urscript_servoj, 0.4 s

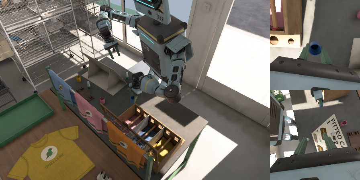R joints 118 52 -100 124 118 -61 -37, 347 -112 306, -11 51 -85, 98 22 0, 56. L joints 80 49 -93 128 52 -83 88, 366 194 95, 23 2 -97, 10 -99 0, 37. Torso joints 497. Base. Camera 880 1077 1242, -36 -60 -72, -86 51 0
servoj([2.0679, 0.9156, -1.7464, 2.1688, 2.0547, -1.0593, -0.6531]) # right
rq_move(126) # right
servoj([1.3931, 0.8596, -1.6249, 2.2336, 0.9160, -1.4461, 1.5348]) # left
rq_move(170) # left
set_torso([0.497])
set_base([0.000, 0.000, 0.0000])

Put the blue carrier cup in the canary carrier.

servoj([2.0688, 0.9157, -1.7463, 2.1694, 2.0544, -1.0598, -0.6524]) # right
servoj([1.3449, 1.1147, -1.6141, 2.3305, 0.8906, -1.3748, 1.4999]) # left
rq_move(179) # left
